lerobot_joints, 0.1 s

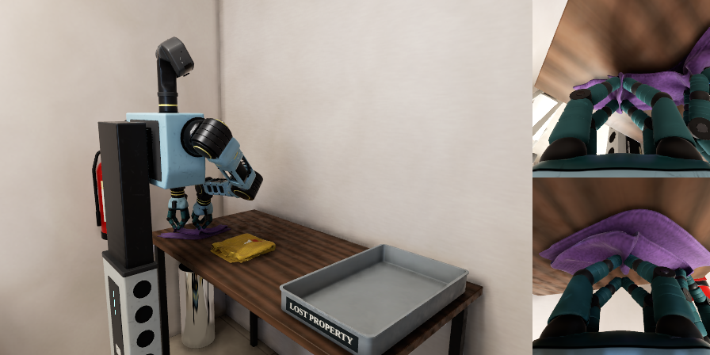R joints 49 -14 -98 74 40 -56 -67, 304 258 52, 14 45 -88, -96 29 0, 0, tips 18 -6 132, 19 11 132, -19 6 132, -19 -5 132. L joints 50 91 -104 135 -133 55 7, 228 325 45, -1 0 -100, 63 -77 -1, 0, tips 18 9 132, 19 -8 132, -19 -10 132, -19 6 132. Torso joints 809. Base. Camera -477 -1140 562, 63 76 -18, 77 -64 0
{"right_j1.pos": 49.1, "right_j2.pos": -13.7, "right_j3.pos": -97.8, "right_j4.pos": 73.8, "right_j5.pos": 39.8, "right_j6.pos": -56.2, "right_j7.pos": -66.6, "right_grip.pos": 0, "right_thumb_x.pos": 18.3, "right_thumb_y.pos": -5.8, "right_thumb_z.pos": 131.8, "right_index_x.pos": 18.6, "right_index_y.pos": 10.5, "right_index_z.pos": 132.2, "right_middle_x.pos": -18.6, "right_middle_y.pos": 5.6, "right_middle_z.pos": 132.3, "right_ring_x.pos": -18.6, "right_ring_y.pos": -5.2, "right_ring_z.pos": 132.3, "left_j1.pos": 50.0, "left_j2.pos": 91.3, "left_j3.pos": -103.5, "left_j4.pos": 135.0, "left_j5.pos": -133.3, "left_j6.pos": 55.0, "left_j7.pos": 7.3, "left_grip.pos": 0, "left_thumb_x.pos": 18.1, "left_thumb_y.pos": 8.6, "left_thumb_z.pos": 131.8, "left_index_x.pos": 18.6, "left_index_y.pos": -7.7, "left_index_z.pos": 132.0, "left_middle_x.pos": -18.6, "left_middle_y.pos": -10.1, "left_middle_z.pos": 132.3, "left_ring_x.pos": -18.6, "left_ring_y.pos": 6.0, "left_ring_z.pos": 132.3, "t1.pos": 809.3, "forward.pos": 0.0, "left.pos": 0.0, "turn_left.pos": 0.0}

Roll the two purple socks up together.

{"right_j1.pos": 49.7, "right_j2.pos": -14.2, "right_j3.pos": -96.9, "right_j4.pos": 71.2, "right_j5.pos": 41.5, "right_j6.pos": -55.2, "right_j7.pos": -69.0, "right_grip.pos": 0, "right_thumb_x.pos": 18.3, "right_thumb_y.pos": 4.1, "right_thumb_z.pos": 127.5, "right_index_x.pos": 18.6, "right_index_y.pos": -5.0, "right_index_z.pos": 125.7, "right_middle_x.pos": -18.6, "right_middle_y.pos": -8.9, "right_middle_z.pos": 125.2, "right_ring_x.pos": -18.6, "right_ring_y.pos": 9.1, "right_ring_z.pos": 125.2, "left_j1.pos": 50.9, "left_j2.pos": 90.0, "left_j3.pos": -102.3, "left_j4.pos": 133.2, "left_j5.pos": -130.8, "left_j6.pos": 55.7, "left_j7.pos": 5.9, "left_grip.pos": 0, "left_thumb_x.pos": 18.4, "left_thumb_y.pos": -10.2, "left_thumb_z.pos": 121.8, "left_index_x.pos": 18.6, "left_index_y.pos": 20.0, "left_index_z.pos": 116.1, "left_middle_x.pos": -18.6, "left_middle_y.pos": 18.5, "left_middle_z.pos": 116.3, "left_ring_x.pos": -18.6, "left_ring_y.pos": -20.3, "left_ring_z.pos": 116.5, "t1.pos": 809.3, "forward.pos": -9.1, "left.pos": -0.8, "turn_left.pos": 0.0}
